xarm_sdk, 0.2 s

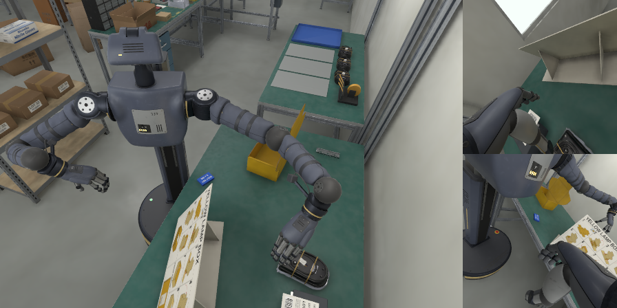R 340 -201 984, 0 0 -100, -21 98 0, 68, tips 15 5 124, 21 88 125, 4 88 125, -12 89 121, -27 87 110. L 606 480 1019, -1 0 -100, -65 76 1, 96, tips 15 16 121, 21 -105 124, 4 -109 124, -13 -110 120, -27 -103 103. Base. Camera 960 271 1797, -69 5 -72, 5 100 2
right.set_servo_cartesian([340.3, -201.0, 984.4, -179.8, 0.1, -168.0])
right.set_gripper_position(601)
right.move_thumb(15.4, 5.1, 124.5)
right.move_index(20.9, 87.9, 125.1)
right.move_middle(3.6, 88.0, 125.3)
right.move_ring(-12.4, 88.7, 121.5)
right.move_little(-26.6, 87.0, 109.7)
left.set_servo_cartesian([605.7, 480.0, 1018.9, 179.6, -0.2, -139.7])
left.set_gripper_position(850)
left.move_thumb(14.6, 16.0, 120.8)
left.move_index(20.9, -105.1, 124.4)
left.move_middle(4.1, -109.5, 123.6)
left.move_ring(-13.0, -109.8, 119.6)
left.move_little(-27.5, -102.8, 103.0)
base.move(0.0, 0.0, 0.0)

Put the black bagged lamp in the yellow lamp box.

right.set_servo_cartesian([340.3, -201.3, 984.3, -179.8, 0.1, -168.0])
right.set_gripper_position(604)
right.move_thumb(15.5, 4.8, 124.5)
right.move_index(20.8, 88.1, 125.1)
right.move_middle(3.7, 88.2, 125.3)
right.move_ring(-12.4, 88.9, 121.4)
right.move_little(-27.4, 90.6, 108.2)
left.set_servo_cartesian([612.1, 518.8, 983.7, 179.6, -0.2, -133.2])
left.move_thumb(14.6, 14.9, 121.8)
left.move_index(21.0, -109.1, 122.3)
left.move_middle(4.1, -109.5, 124.5)
left.move_ring(-12.0, -109.8, 119.6)
left.move_little(-28.3, -105.9, 100.5)
base.move(-0.1, 0.0, 0.0)
